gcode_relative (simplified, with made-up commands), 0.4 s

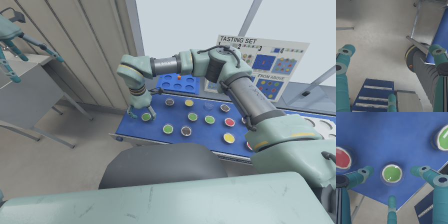R 420 84 56, 0 0 -100, -98 21 0, 78, tips 0 -47 147, 41 24 147, -41 24 147. L 520 459 270, 0 0 -100, 39 -92 0, 142, tips 0 82 147, 71 -41 147, -71 -41 147. Base. Camera 99 -3 505, 58 -5 -81, -8 -100 0

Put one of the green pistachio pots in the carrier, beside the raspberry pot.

T1 G91 G1 X-0.1 Y-1.3 Z-0.1 A0.0 B0.0 C0.0 S77.6
